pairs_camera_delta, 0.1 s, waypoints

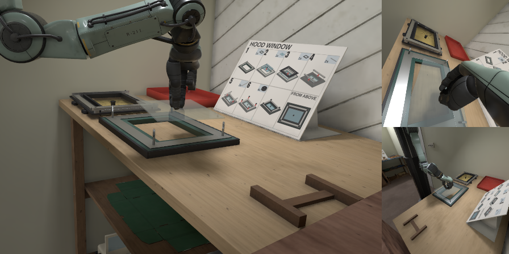R -37 -67 939, -5 97 25, 3 -25 97, 7, tips 20 42 148, 31 68 150, 8 68 149, -13 52 68. Base. Camera 283, 5 -96 -26

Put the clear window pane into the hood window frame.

position x=-30 y=-12 z=+38 rotation rx=+0.8 ry=-7.4 rz=-1.4 grip=-7 thumb thumb_x=+1 thumb_y=+10 thumb_z=-3 index index_x=-1 index_y=-5 index_z=-2 middle middle_x=+0 middle_y=-4 middle_z=-2 ring ring_x=+0 ring_y=+0 ring_z=+0 | base forward=+0 left=+0 turn_left=+0.0
